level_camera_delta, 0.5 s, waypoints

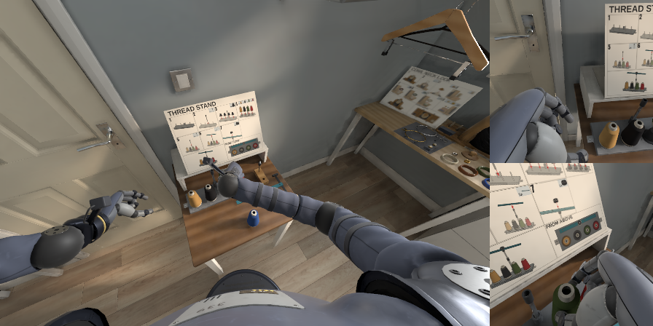R -91 587 421, -46 83 31, 56 0 83, 22, tips 15 20 124, 15 70 125, 6 45 63, -10 43 55, -22 42 51. L -319 494 233, 47 82 34, 59 -1 -81, 27, tips 15 -18 124, 15 -76 125, 6 -43 74, -10 -40 66, -21 -40 59. Base. Camera 765, 0 77 63, 100 0 0

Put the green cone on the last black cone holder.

R499516500500501500485t501518496i502483496m500500500r500500500l501499501 L500500500500500500501t500500500i500500500m500500500r500500500l499500499 B500500500
